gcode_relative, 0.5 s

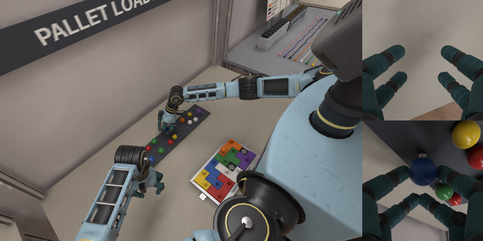R 597 6 912, 22 36 -91, -86 51 0, 27, tips 19 -21 131, 19 22 131, -19 2 128, -19 -10 129. L 375 264 1009, 0 0 -100, -58 -81 0, 40, tips 18 28 131, 19 -28 131, -19 -28 131, -19 28 131. Base. Camera 92 326 1651, 49 -43 -76, -73 -68 -8

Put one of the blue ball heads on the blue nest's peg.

T1 G91 G1 X-97.3 Y-5.9 Z34.6 A0.0 B0.0 C14.4 S11.7
